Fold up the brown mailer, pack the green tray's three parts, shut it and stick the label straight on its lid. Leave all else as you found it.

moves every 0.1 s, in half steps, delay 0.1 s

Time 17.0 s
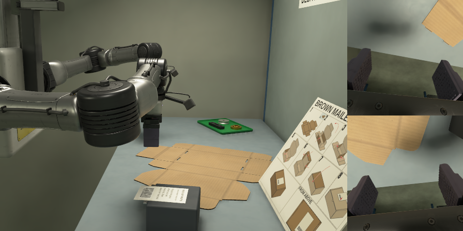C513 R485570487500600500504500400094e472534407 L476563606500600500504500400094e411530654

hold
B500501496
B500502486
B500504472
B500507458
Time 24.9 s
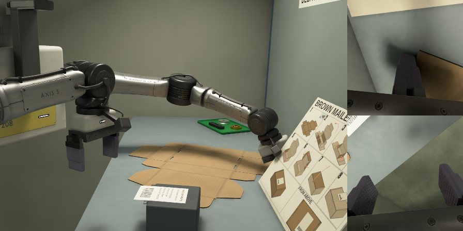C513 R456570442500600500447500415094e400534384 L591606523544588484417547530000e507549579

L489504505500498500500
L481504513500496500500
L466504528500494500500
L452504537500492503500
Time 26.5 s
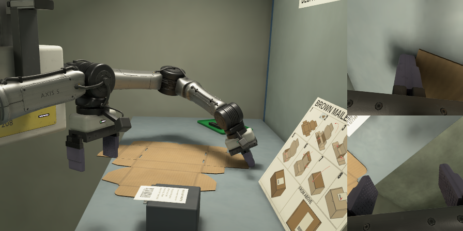C513 R456570442500600500447500415094e400533384 L567606542547588491414548517000e497545608

L478506504502496501500
L458506507
L445506508499498502500
L438506513499498502500
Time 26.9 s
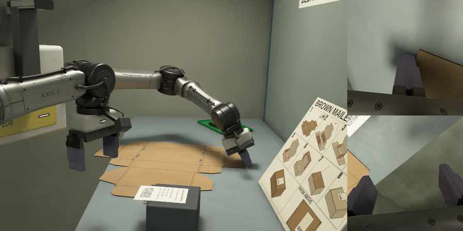C513 R457570442500600500447500415094e400533384 L563606542547588492413548515000e496545611

L440506509
L459506506502498501500
hold
hold
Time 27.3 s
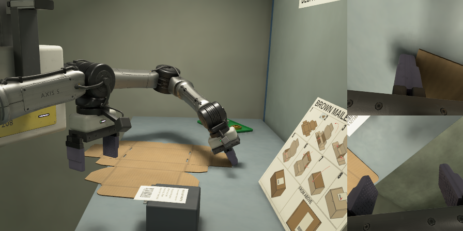C513 R456570442500600500447500415094e400533384 L553606544547588492413548514000e492545617

hold
L501468498
L504430498
L504402498
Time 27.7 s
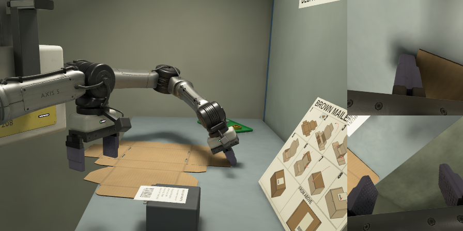C513 R456570442500600500447500415094e400534384 L552604545547588493413547514000e492544617

Re498500499 L500408500e494468508
L497440500
L497476500
hold
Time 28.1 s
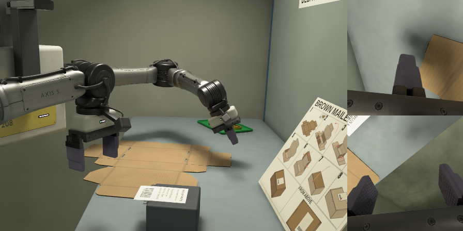C513 R456570442500600500447500415094e400533384 L553587544547588493413548514000e491539619

hold
hold
R500496500 L501496498
R500488500e500488500 L500488500e500488500
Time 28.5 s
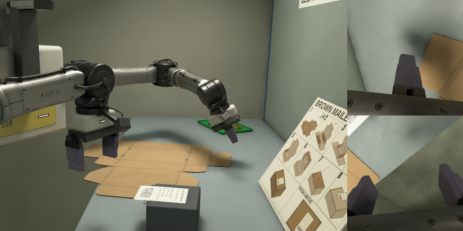C513 R456570442500600500447500415094e400533384 L552586544547588493413547514000e490539619

R500478500e500478500 L500478500e500478500
R500470500e500468500 L500470500e500468500
R500462500e500464500 L500464500e500462500
R500454500e500456500 L500454500e500456500
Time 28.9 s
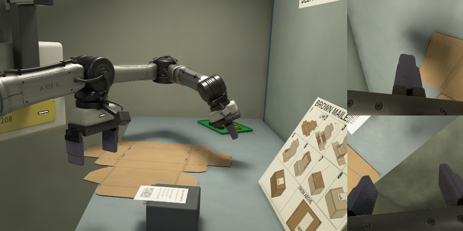C513 R456566442500600500447500415094e400529384 L552582544547588493413547514000e490535619

R500446500e500452500 L500446500e500454500
R500448500e500452500 L500448500e500454500
R500452500e500452500 L500452500e500454500
R500458500e500454500 L500458500e500454500
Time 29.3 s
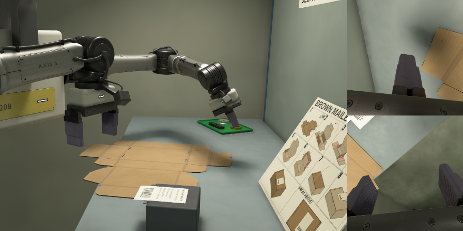C513 R456555442500600500447500415094e400520384 L552572544547588493413547514000e490525619

R500454500e500454500 L500454500e500454500
R500456500e500456500 L500456500e500456500
R500456500e500456500 L500454500e500456500
R500454500e500456500 L500456500e500456500
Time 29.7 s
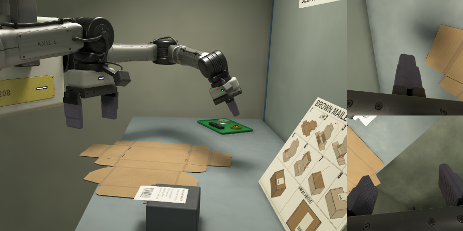C513 R456546442500600500447500415094e400510384 L552562544547588493413547514000e490516619

R500456500e500456500 L500456500e500456500
R500460500e500458500 L500460500e500458500
R500456500e500456500 L500456500e500456500
R500456500e500456500 L500458500e500456500
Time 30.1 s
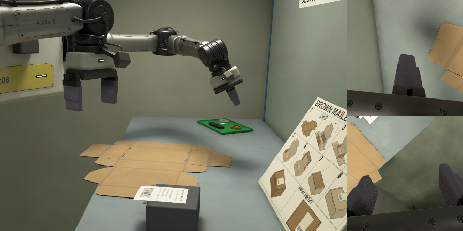C513 R456537442500600500447500415094e400501384 L552553544547588493413547514000e490507619

R500456500e500456500 L500456500e500456500
R500458500e500458500 L500458500e500456500
R500456500e500456500 L500456500e500456500
R500458500e500458500 L500458500e500458500
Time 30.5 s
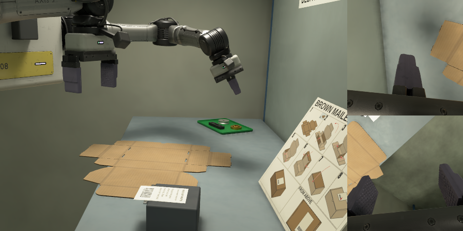C513 R456528442500600500447500415094e400492384 L552544544547588493413547514000e490498619

R500458500e500458500 L500456500e500458500
R500458500e500458500 L500458500e500458500
R500458500e500458500 L500458500e500458500
R500460500e500460500 L500460500e500458500
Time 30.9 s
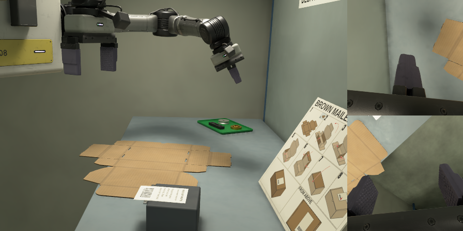C513 R456519442500600500447500415094e400483384 L552535544547588493413547514000e490489619

R500460500e500458500 L500458500e500458500
R500458500e500458500 L500458500e500458500
R500458500e500458500 L500458500e500460500
R500458500e500458500 L500460500e500458500
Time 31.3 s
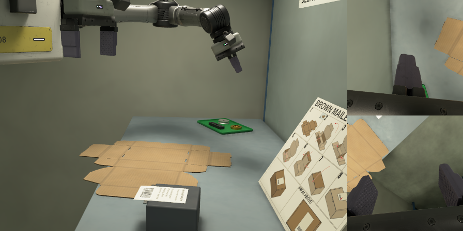C513 R456510442500600500447500415094e400475384 L552527544547588493413547514000e490480619

R500460500e500458500 L500462500e500456500
R500466500e500462500 L500466500e501458498
R500474500e500470500 L500472500e501466498
R500484500e500480500 L500482500e500478500
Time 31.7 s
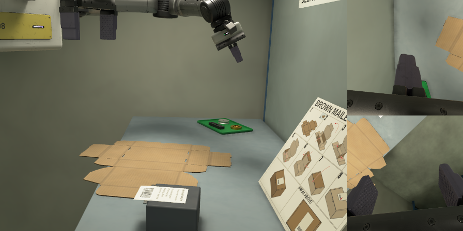C513 R456502442500600500447500415094e400466384 L552519544547588493413547514000e490472619

R500492500 L500492500
Re500498500 Le500498500
hold
hold
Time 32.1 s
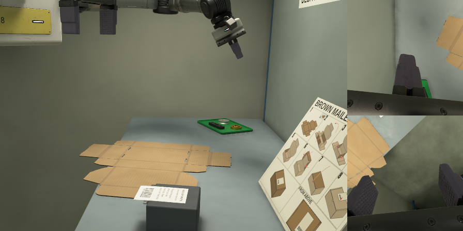C513 R456500442500600500447500415094e400464384 L552517544547588493413547514000e491469619

hold
B500500503
B499501513
B499502527
